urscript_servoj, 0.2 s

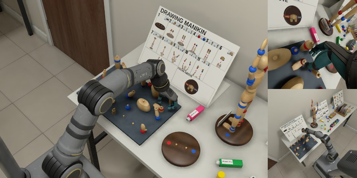R joints -1 33 4 82 -26 60 82, 557 -10 861, -12 24 -96, 40 -88 -27, 33, tips 13 17 104, 20 62 106, 5 62 105. Torso joints 451. Base. Camera -96 -493 1885, 46 47 -76, 71 -70 -1
servoj([-0.0142, 0.5764, 0.0728, 1.4381, -0.4552, 1.0436, 1.4275])
rq_move(152)
set_thumb([0.013, 0.017, 0.104])
set_index([0.020, 0.062, 0.106])
set_middle([0.005, 0.062, 0.105])
set_torso([0.451])
set_base([0.000, 0.000, 0.0000])

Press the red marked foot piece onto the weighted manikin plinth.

servoj([-0.0270, 0.5951, 0.0679, 1.4392, -0.4541, 1.0365, 1.4637])
rq_move(149)
set_thumb([0.013, 0.016, 0.105])
set_base([0.000, 0.000, 0.0004])
